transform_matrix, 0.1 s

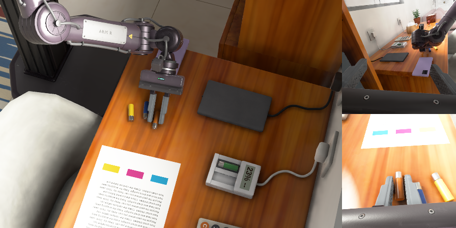R 462 -369 16, 9 -81 -58, -99 -11 0, 19. L 393 108 190, 43 -90 -7, -86 -39 -33, 110. Camera 724 -1030 1333, -15 46 -88, 95 32 0
right matrix: 0.065 -0.994 0.093 0.462 -0.581 -0.113 -0.806 -0.369 0.811 -0.002 -0.585 0.016; gripper: 0.019
left matrix: -0.268 -0.862 0.430 0.393 -0.201 -0.386 -0.900 0.108 0.942 -0.328 -0.070 0.190; gripper: 0.110

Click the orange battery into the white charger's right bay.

right matrix: 0.059 -0.994 0.097 0.462 -0.582 -0.113 -0.805 -0.369 0.811 -0.009 -0.585 0.016; gripper: 0.000
left matrix: -0.269 -0.862 0.430 0.393 -0.202 -0.386 -0.900 0.108 0.942 -0.329 -0.070 0.190
